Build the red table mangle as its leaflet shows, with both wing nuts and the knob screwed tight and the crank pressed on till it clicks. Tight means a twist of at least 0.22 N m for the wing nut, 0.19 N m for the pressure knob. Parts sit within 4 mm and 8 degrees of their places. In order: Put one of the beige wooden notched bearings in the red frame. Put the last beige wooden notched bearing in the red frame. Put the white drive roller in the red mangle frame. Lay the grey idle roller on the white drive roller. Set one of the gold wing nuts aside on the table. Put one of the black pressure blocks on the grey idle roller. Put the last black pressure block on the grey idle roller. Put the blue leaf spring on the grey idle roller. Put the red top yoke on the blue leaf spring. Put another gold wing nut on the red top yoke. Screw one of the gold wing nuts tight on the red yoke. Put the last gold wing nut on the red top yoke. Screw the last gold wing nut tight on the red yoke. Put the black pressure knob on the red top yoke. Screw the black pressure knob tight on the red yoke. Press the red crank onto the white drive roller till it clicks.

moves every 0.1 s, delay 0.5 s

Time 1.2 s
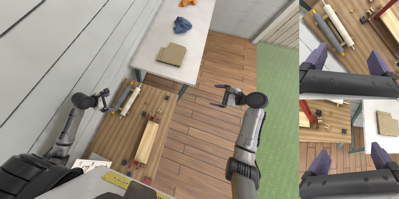C568 R593642317439566544521460589094e600636222 L435666311544586527537509408094e388646224

hold
L507496500500501499500
L518490499501502496500
L531482498501502493500
L542476497501503491500
L549472498502504490500
L551471498502505489500
L551471497502505489500
L551471496501505489500
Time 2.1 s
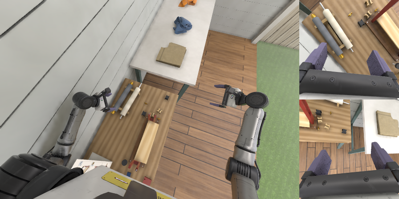C568 R593642317439566544521460589094e600636222 L440663311548584526536509407094e389647225

L551470496501504489500
L550470497501504488500
L550470497501504488500
L551471497501505489500
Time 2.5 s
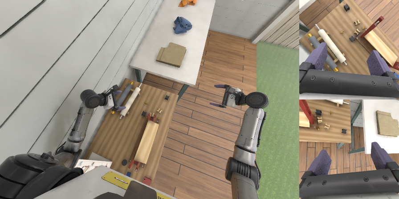C568 R593642317439566544521460589094e600636222 L460651310561575525531506405094e398651231

L550471496501505489500
L548472497500504489500
L540476497500504491500
L531481498500503493500
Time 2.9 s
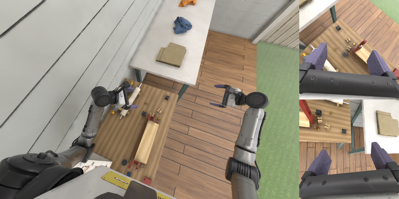C568 R593642317439566544521460589094e600636222 L482639309574564523527503404094e412656240

L518488498
L507496499500500498500
hold
hold
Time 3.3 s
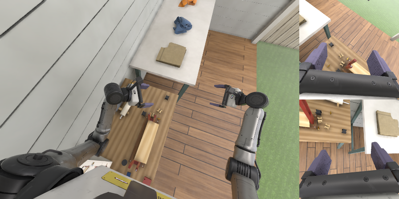C568 R593642317439566544521460589094e600636222 L502627308584552518521501402094e429657247

L500500500
B502500504
B509500515
B518500530
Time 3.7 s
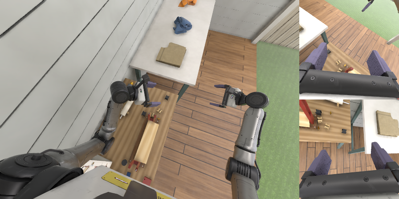C568 R593642317439566544521460589094e600636222 L509623308587547517519500402094e437657250

B527500545
B535499557
B541496566
B544494572
B545493575
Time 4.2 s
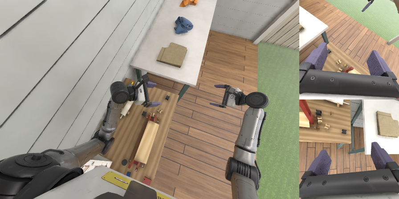C568 R593642316439566543521460589094e600636222 L509623307587547517519500402094e437657250

B544490574
B541488570
B536488562
B529488552
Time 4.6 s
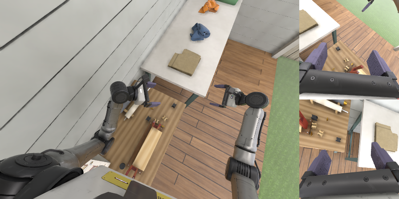C568 R593642317439566543521460589094e601636227 L509623307587547517519500402094e436657250

B521490539
B513494525
hold
hold
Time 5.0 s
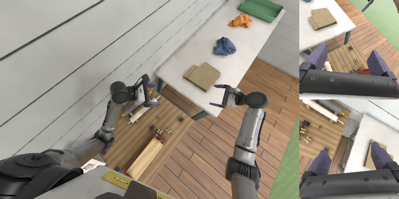C568 R593642317439566543520460589094e600636222 L509623308587547517519500402094e436657250

hold
hold
hold
hold
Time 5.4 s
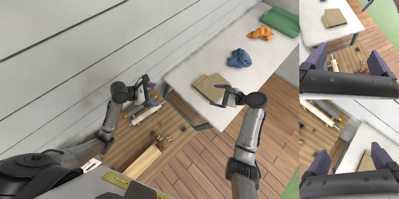C568 R593642317439566543520460589094e600636222 L509623308587547517519500402094e436657250

R499502499500500500460
R494509494499502501500
R487518488498505503500
R480530480497508504500
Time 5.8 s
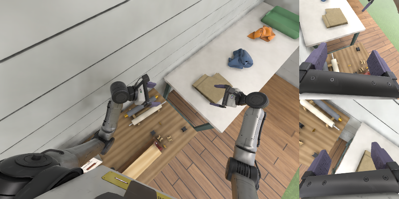C568 R593642317439566544521460589094e600636222 L509623308587547517519500402094e437657250

R476537475496510505500
R476540471496512506500
R477540469497512506500
R477540469497512506500
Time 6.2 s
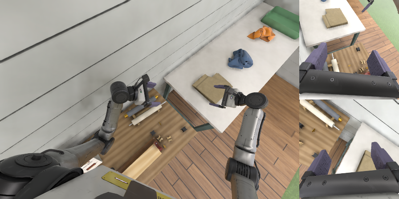C568 R592644316439566544522461589094e599637220 L509623308587547517519500402094e437657250

R477540469497512506500
R477540469497512506500
R477541468497512506500
R477541468498512506500
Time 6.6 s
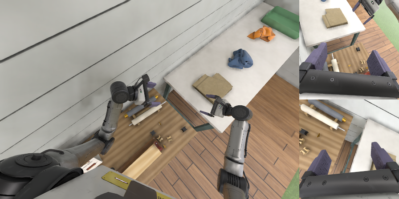C568 R583658306441565549537467587091e591647206 L509623308587547517519500402094e437657250

R477540468498512507500
R477540468499512507500
R478540469499512506500
R477540469499513506500
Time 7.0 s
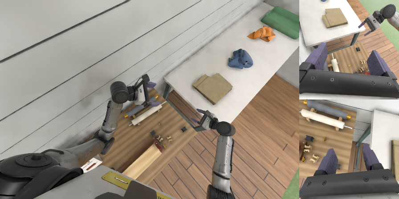C568 R574675293445562556554475580055e579654188 L509623308587547517519500402094e437657250

R477540469499512507500
R477540468500512507500
R478540468500512507500
R478539469500512507500
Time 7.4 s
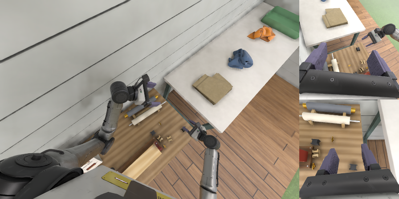C568 R564692279450559564569483570054e564656172 L509623308587547517519500402094e437657250

R480537471500512506500
R484530477500510504500
R488521483501507503500
R494511491
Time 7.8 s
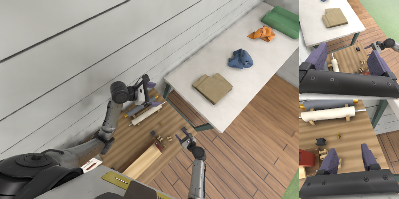C568 R555708266456555572582491557054e548654161 L509623308587547517519500402094e437657250

hold
hold
hold
R498508506503500502500
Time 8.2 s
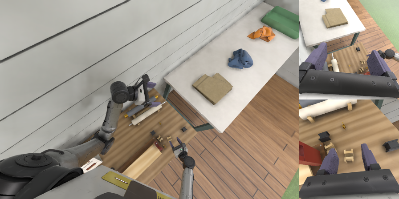C568 R547723254464551578591499542054e537652157 L509623307587547517519500402094e437657250

R497517512506500503500
R496522515507500503500
R496522513507500503500
R497521508
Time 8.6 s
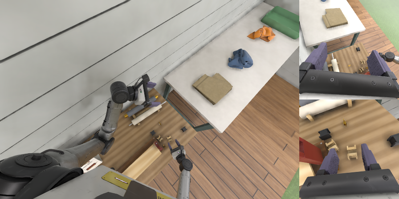C568 R545726251466550580592500539054e534652157 L509623308587547517519500402094e437657250

R498519505
R499518503500500500500
R499516502
R500510501
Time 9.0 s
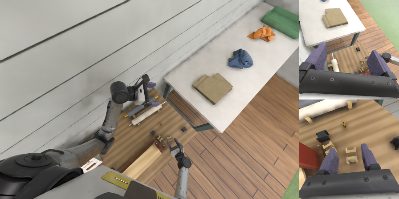C568 R544732255464543583592500540054e534655165 L509623308587547517519500402094e437657250

R500504500
hold
hold
R500500500500500500494
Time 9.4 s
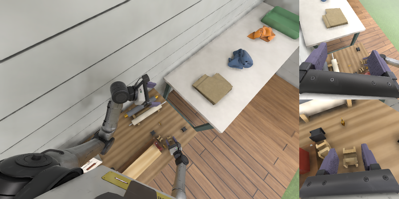C568 R543740258464539585592500539054e536657176 L509623307587547517519500402094e437657250

hold
hold
R500500500500500500494
R500500500500500500494
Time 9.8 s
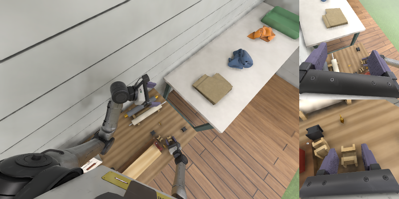C568 R543743258464539585592500540054e537658179 L509623307587547517519500402094e437657250

R500500500500500500494
R500500500500500500494
R500500500500500500494
R500500500500500500494
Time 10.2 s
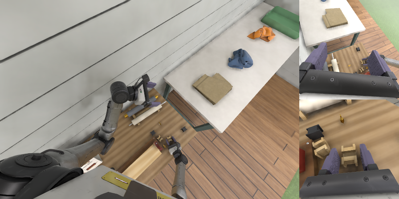C568 R543743258464539585592500540045e537658179 L509623307587547517519500402094e437657250

R500500500500500500494
hold
hold
R500500500500500500494
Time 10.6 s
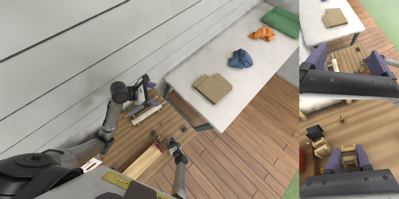C568 R543743258464539585592500540033e537658179 L509623308587547517519500402094e437657250

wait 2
R500490500
R500479499
R499470496500499500500
R497465494500498500500
R494460489500497500500
R491455484501495500500
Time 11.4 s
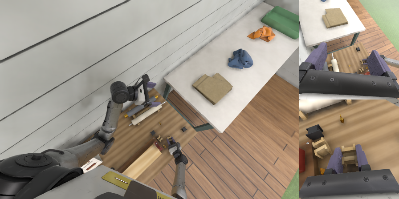C568 R543743258464539585592500540031e537658179 L509623308587547517519500402094e437657250

R489453480501493500500
R489453480501493501500
R490453480501493501500
R489452480500493501500
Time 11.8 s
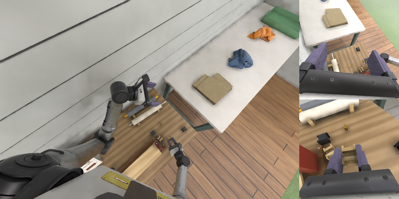C568 R542730257462540584591500541031e534655167 L509623308587547517519500402094e437657250

R489452479500493500500e500480468
R489453480501493500500
R489453480501493501500
R490453480500493501500
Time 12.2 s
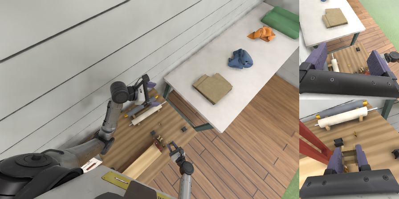C568 R538710248455539580587500549031e533649150 L509623308587547517519500402094e437657250

R491455480500493500500
R491458482501494500500
R492466485501495500500
R495477490500496500500
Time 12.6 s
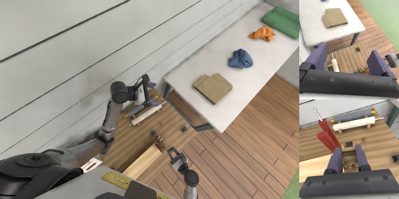C568 R534690240447540575582500557031e534640136 L509623308587547517519500402094e437657250

R497488495
hold
hold
hold
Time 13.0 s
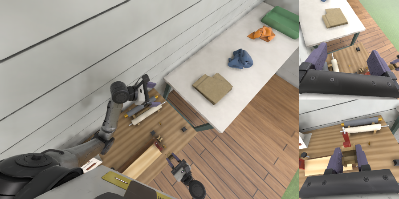C568 R530672232441539571577500564031e537631125 L509623307587547517519500402094e437657250

R493501509e491507508
R484502519
R475503530
R471504534
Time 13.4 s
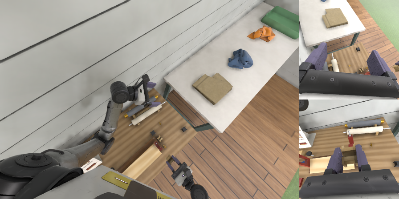C568 R529667230439540569575500566031e538628121 L509623308587547517519500402094e437657250

R475507529
R482511521
R491516510
R497518503
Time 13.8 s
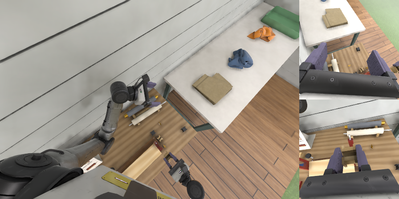C568 R524668235439539569575500566031e534631124 L509623308587547517519500402094e437657250

R501516499
R501513499
R500512500
R500511500
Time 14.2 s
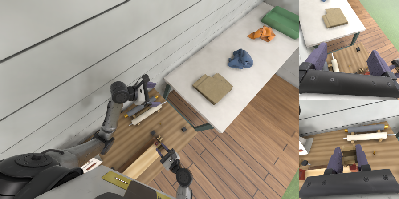C568 R515671246439539569575500566031e527638135 L509623308587547517519500402094e437657250

hold
hold
R500500500
hold
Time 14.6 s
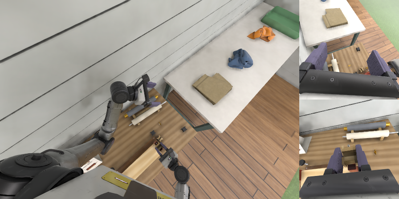C568 R515678246439539569575500566031e528639136 L509623307587547517519500402094e437657250

R500502500
R500510500
R500519500
R500527500e500505507
R500531500
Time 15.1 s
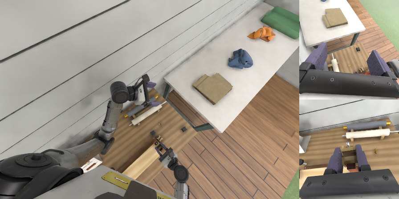C568 R515680246439540569575500566031e528640137 L509623307587547517519500402094e437657250

R500532500
R500532500
R500533500
R500532500
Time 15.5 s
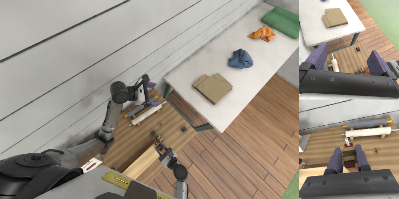C568 R515686246439539569575500566031e529641138 L509623307587547517519500402094e437657250

R500532500
R500531500
R500526500
R500519500
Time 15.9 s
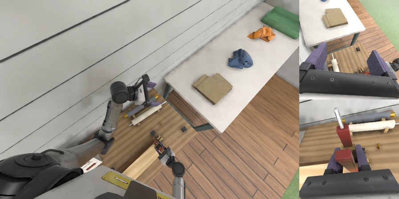C568 R515699246439539569575500566031e530644142 L509623308587547517519500402094e437657250

R500514500
R500510500
R500505500
R500502500
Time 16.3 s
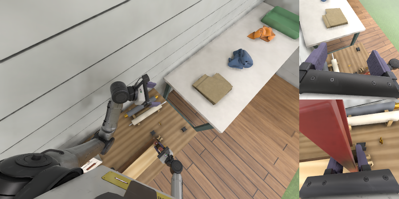C568 R515713246439539569575500566031e531647147 L509623307587547517519500402094e437657250

hold
hold
R500501500500501500523
hold
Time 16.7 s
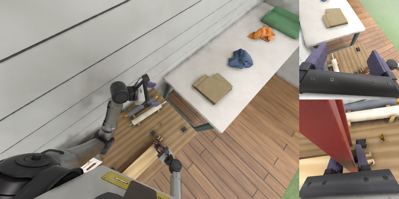C568 R515718246439539569575500566031e531649151 L509623308587547517519500402094e437657250

hold
hold
hold
hold
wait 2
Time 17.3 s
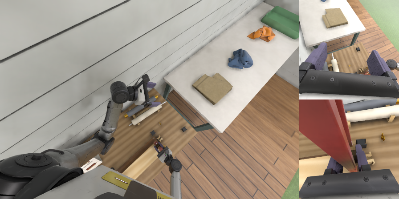C568 R515718246439539569575500566031e531649151 L509623307587547517519500402094e437657250

R504498495
R511496486
R522493476500499500494
R533491469
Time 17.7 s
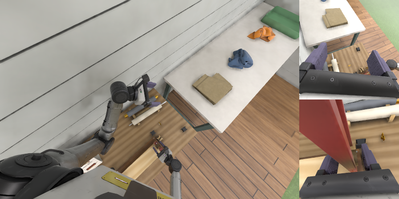C568 R515718246440539569575500566054e531649151 L509623307587547517519500402094e437657250

R542491474
R550494486499499499500
R555496498498498499500
R557497505498497498497
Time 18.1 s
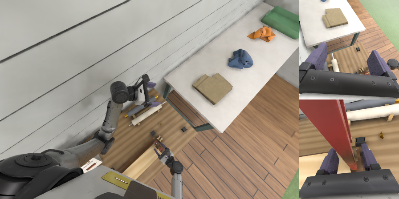C568 R518717242440539569575500566054e532648149 L509623308587547517519500402094e437657250

R546501513498496498500
R530505526497495497500
R503510533497495497500
R475513531497496497500
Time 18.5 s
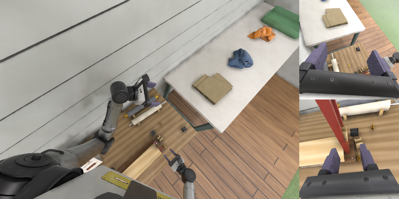C568 R536714234439540568574500567048e542645141 L509623307587547517519500402094e437657250

R455515524497497498500e479511521
R450514519498498498500
R456511515
R467508510499499499500
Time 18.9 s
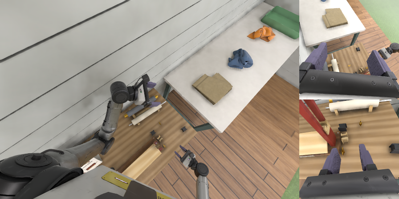C568 R553715242436545562570500571045e557648148 L509623307587547517519500402094e437657250

R480505506
R492503502
hold
hold
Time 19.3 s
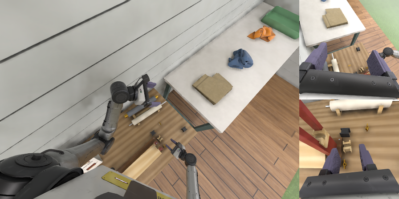C568 R535721251435549558567501574045e551653157 L509623308587547517519500402094e437657250

hold
R496508504503500502500
R492518507505500505500
R490523510506500506500
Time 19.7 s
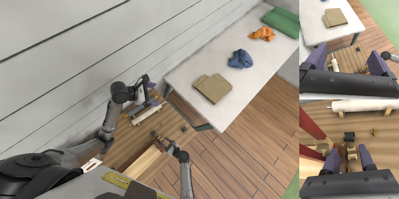C568 R528723253435550557566501575045e546654160 L509623308587547517519500402094e437657250

R491522509505500505500
R494520505503500503500
R496519503
R498518501
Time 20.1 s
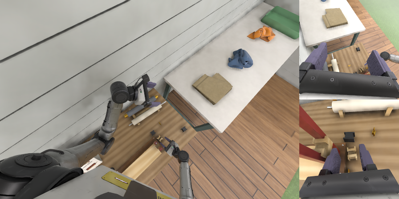C568 R527725254434547559566500575045e546654161 L509623307587547517519500402094e436657250

R499516501
R499510501
R500504501
hold
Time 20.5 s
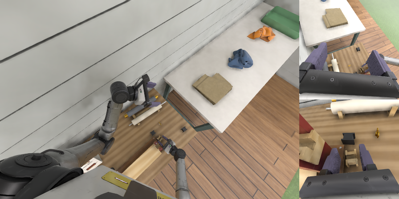C568 R524734257431539561566500575045e543657172 L509623308587547517519500402094e437657250

hold
R500500499
hold
hold
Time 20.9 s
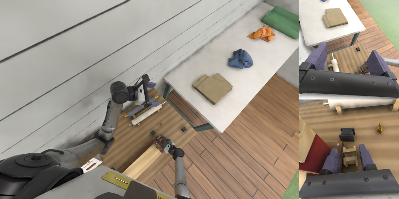C568 R523739258431539561566500575045e543658179 L509623308587547517519500402094e437657250

R500500499
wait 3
R500500500500500500492
hold
R500500500500500500492
hold
